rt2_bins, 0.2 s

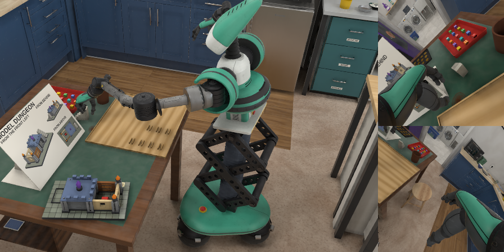R 336 -341 316, 1 0 -100, 98 20 1, 96, tips 15 -12 123, 21 106 124, 4 106 125, -13 107 122, -28 104 102. L 690 296 108, -2 2 -100, -99 -13 1, 36, tips 15 -21 125, 24 -72 125, 6 -72 125, -10 -41 66, -21 -40 59. Base. Camera -383 1482 1255, 31 -72 -62, -90 -42 4

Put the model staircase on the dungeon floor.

0 128 128 128 128 128 128 0 128 128 128 128 128 128 128 128 128 128 128 128 128 128 128 151 109 126 126 126 155 159 128 128 128 128 128 128 128 128 128 128 128 128 128 128 128 128 128 128
